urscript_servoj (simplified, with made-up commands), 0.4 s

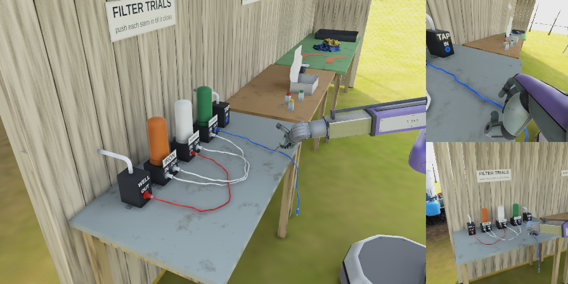R joints -38 82 152 -47 -79 135, 675 303 53, 49 11 -86, 20 -98 -1, 16, tips 17 23 104, 17 72 105, 7 36 87, -9 31 78, -18 32 70. Torso joints 674. Base. Camera 99 1565 837, 54 -69 -48, -79 -61 -1
servoj([-0.6662, 1.4229, 0.152, -0.8149, -1.3740, 2.3607])
rq_move(212)
set_thumb([0.017, 0.023, 0.104])
set_index([0.017, 0.072, 0.105])
set_middle([0.007, 0.036, 0.087])
set_ring([-0.009, 0.031, 0.078])
set_little([-0.018, 0.032, 0.070])
set_torso([0.674])
set_base([0.000, 0.000, 0.0000])

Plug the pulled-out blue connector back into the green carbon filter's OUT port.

servoj([-0.6599, 1.4127, 0.150, -0.8167, -1.3705, 2.3700])
set_middle([0.006, 0.036, 0.087])
set_base([0.000, 0.000, -0.0001])
